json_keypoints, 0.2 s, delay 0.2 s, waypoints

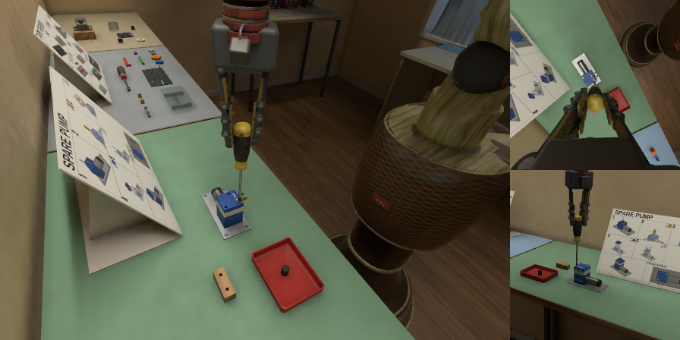R 620 -114 261, 0 1 -100, -84 54 0, 31. Camera 835 240 533, -44 -62 -66, -85 53 6
{"arm": {"points": [620.1, -114.8, 381.3, 641.3, -127.8, 261.2, 598.6, -100.1, 261.4]}}

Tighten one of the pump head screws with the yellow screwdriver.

{"arm": {"points": [619.4, -115.1, 384.6, 629.1, -117.2, 264.5, 608.8, -110.7, 264.6]}}
